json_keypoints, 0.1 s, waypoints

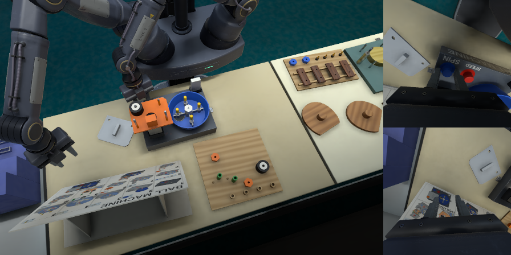R 455 -502 183, 0 0 -100, -49 87 0, 41. L 267 -238 69, 23 7 -97, -27 96 0, 34. Base. Camera 781 -185 913, -40 11 -91, 27 96 0
{"right": {"points": [454.9, -502.1, 303.5, 469.6, -528.2, 183.4, 440.0, -475.3, 183.6]}, "left": {"points": [239.0, -246.6, 185.8, 259.6, -212.6, 69.4, 274.4, -264.2, 69.3]}, "base": [0.0, 0.0, 0.000]}

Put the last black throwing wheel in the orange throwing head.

{"right": {"points": [454.6, -501.5, 303.4, 469.3, -527.6, 183.3, 439.7, -474.7, 183.5]}, "left": {"points": [240.7, -245.7, 185.7, 260.1, -212.0, 69.1, 274.3, -263.9, 68.9]}, "base": [0.3, 0.6, 0.000]}
